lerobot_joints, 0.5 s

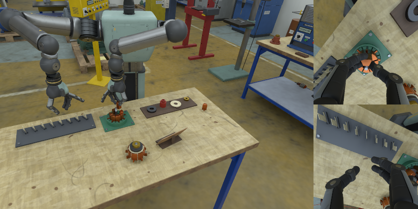R joints 126 63 -127 119 -79 11 10, 445 -360 155, 0 -1 -100, -66 75 0, 28, tips 0 -24 145, 23 22 147, 0 22 147, -23 102 129. L joints 107 -3 -105 109 -67 12 80, 355 -96 115, -4 -3 -100, 54 84 -5, 11, tips 0 16 144, 23 -4 146, 0 -13 147, -23 -81 144. Torso joints 749. Base. Camera 1311 -75 771, -80 17 -57, 17 98 5
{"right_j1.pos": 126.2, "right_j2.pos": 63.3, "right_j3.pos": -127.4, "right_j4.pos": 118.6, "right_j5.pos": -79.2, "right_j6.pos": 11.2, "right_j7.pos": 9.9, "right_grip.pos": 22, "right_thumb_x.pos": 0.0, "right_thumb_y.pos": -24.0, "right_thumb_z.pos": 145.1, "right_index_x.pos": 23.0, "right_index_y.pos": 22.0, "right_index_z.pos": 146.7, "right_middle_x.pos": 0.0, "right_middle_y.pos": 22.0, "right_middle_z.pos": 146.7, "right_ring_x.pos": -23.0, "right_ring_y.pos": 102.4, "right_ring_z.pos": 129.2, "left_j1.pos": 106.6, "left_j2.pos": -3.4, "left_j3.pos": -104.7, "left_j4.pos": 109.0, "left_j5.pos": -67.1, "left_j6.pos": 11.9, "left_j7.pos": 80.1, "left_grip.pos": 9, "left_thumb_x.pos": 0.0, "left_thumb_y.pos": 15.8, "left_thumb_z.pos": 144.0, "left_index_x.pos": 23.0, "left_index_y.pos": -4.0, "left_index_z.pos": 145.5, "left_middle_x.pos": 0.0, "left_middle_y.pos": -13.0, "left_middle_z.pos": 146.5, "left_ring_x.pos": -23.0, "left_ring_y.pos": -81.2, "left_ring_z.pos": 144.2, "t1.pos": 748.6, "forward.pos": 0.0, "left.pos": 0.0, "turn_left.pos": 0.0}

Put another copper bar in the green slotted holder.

{"right_j1.pos": 126.2, "right_j2.pos": 63.3, "right_j3.pos": -127.4, "right_j4.pos": 118.7, "right_j5.pos": -79.2, "right_j6.pos": 11.2, "right_j7.pos": 10.0, "right_grip.pos": 22, "right_thumb_x.pos": 0.0, "right_thumb_y.pos": -23.9, "right_thumb_z.pos": 145.2, "right_index_x.pos": 23.0, "right_index_y.pos": 21.9, "right_index_z.pos": 146.5, "right_middle_x.pos": 0.0, "right_middle_y.pos": 21.7, "right_middle_z.pos": 146.0, "right_ring_x.pos": -23.0, "right_ring_y.pos": 102.3, "right_ring_z.pos": 129.3, "left_j1.pos": 103.8, "left_j2.pos": -4.0, "left_j3.pos": -107.2, "left_j4.pos": 108.1, "left_j5.pos": -65.7, "left_j6.pos": 8.8, "left_j7.pos": 79.0, "left_grip.pos": 0, "left_thumb_x.pos": 0.0, "left_thumb_y.pos": 1.2, "left_thumb_z.pos": 137.9, "left_index_x.pos": 23.0, "left_index_y.pos": -1.0, "left_index_z.pos": 144.5, "left_middle_x.pos": 0.0, "left_middle_y.pos": 6.0, "left_middle_z.pos": 138.5, "left_ring_x.pos": -23.0, "left_ring_y.pos": -81.7, "left_ring_z.pos": 143.7, "t1.pos": 748.7, "forward.pos": 0.1, "left.pos": 0.0, "turn_left.pos": 0.0}
